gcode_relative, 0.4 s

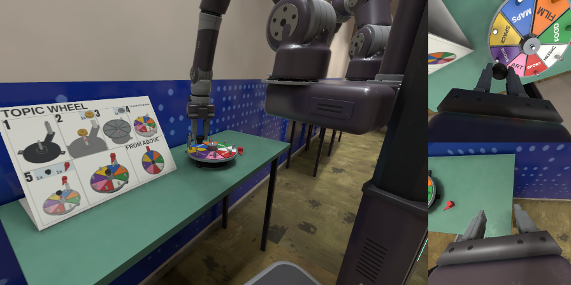R 480 -315 186, 54 31 -79, 50 -87 0, 62. L 412 209 128, 0 2 -100, -32 -95 -2, 32. Base. Camera -227 595 361, 77 -55 -32, -57 -82 3

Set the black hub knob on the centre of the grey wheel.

T1 G91 G1 X0.1 Y-0.3 Z-0.2
T2 G91 G1 X25.4 Y-68.9 Z-0.3 A0.1 B0.1 C-11.6 S22.5
